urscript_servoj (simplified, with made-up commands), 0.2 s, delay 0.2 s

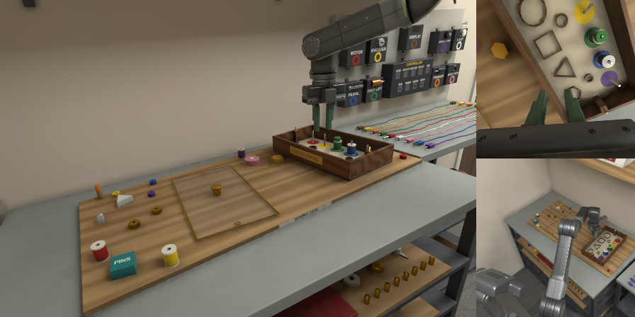R joints -15 60 47 0 73 45, 734 116 141, 0 0 -100, -50 -86 0, 27. Torso joints 522. Base. Camera 268 793 381, 74 -56 -38, -63 -77 -9
servoj([-0.2650, 1.0522, 0.8143, 0.0016, 1.2748, 0.7915])
rq_move(193)
set_torso([0.522])
set_base([0.000, 0.000, 0.0000])

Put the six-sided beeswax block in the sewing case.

set_base([0.000, 0.133, -0.1354])
